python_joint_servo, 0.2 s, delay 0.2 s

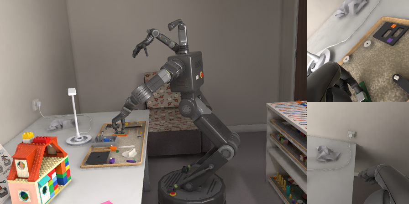R joints 105 61 -63 102 -82 83 -133, 461 -226 478, -5 41 -91, 99 12 0, 96, tips 15 -12 123, 21 106 124, 4 106 125, -13 107 122, -28 104 102. L joints 37 74 -70 121 20 -55 78, 386 331 24, -1 -1 -100, -99 -16 1, 8, tips 15 -31 124, 15 -65 125, 7 -43 74, -10 -41 66, -21 -39 60. Torso joints 285. Base. Camera -648 1992 696, 41 -88 -24, -91 -40 -7
right.servo_j([1.836, 1.065, -1.099, 1.786, -1.428, 1.443, -2.317])
right.gripper.move(0.096)
right.move_thumb(0.015, -0.012, 0.123)
right.move_index(0.021, 0.106, 0.124)
right.move_middle(0.004, 0.106, 0.125)
right.move_ring(-0.013, 0.107, 0.122)
right.move_little(-0.028, 0.104, 0.102)
left.servo_j([0.643, 1.290, -1.221, 2.111, 0.356, -0.961, 1.367])
left.gripper.move(0.008)
left.move_thumb(0.015, -0.031, 0.124)
left.move_index(0.015, -0.065, 0.125)
left.move_middle(0.007, -0.043, 0.074)
left.move_ring(-0.010, -0.041, 0.066)
left.move_little(-0.021, -0.039, 0.060)
torso.move(0.285)
base.move(0.000, 0.000, 0.000)

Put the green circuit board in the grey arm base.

left.servo_j([0.642, 1.289, -1.221, 2.108, 0.355, -0.959, 1.368])
left.gripper.move(0.000)
left.move_thumb(0.016, -0.039, 0.123)
left.move_index(0.016, -0.058, 0.124)
left.move_middle(0.006, -0.043, 0.074)
